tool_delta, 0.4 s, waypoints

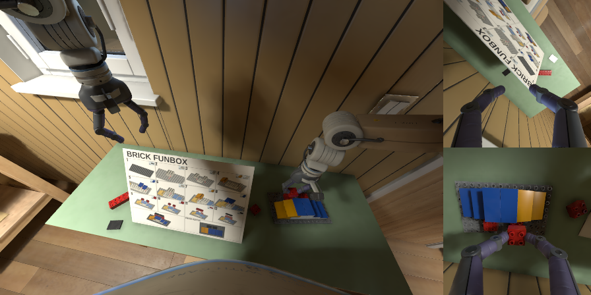R 279 539 257, 0 100 0, -100 0 -1, 25, tips 0 -22 145, 0 19 146. L -251 279 302, 0 100 0, -76 0 -65, 42, tips 0 29 146, 0 -29 146. Base. Head 0 48. Camera 621, 0 74 67, 100 0 0

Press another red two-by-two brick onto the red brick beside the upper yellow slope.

R500500522500499501485t500524489i500466482 L500500500500500500501i500499500 B500500500 E500501
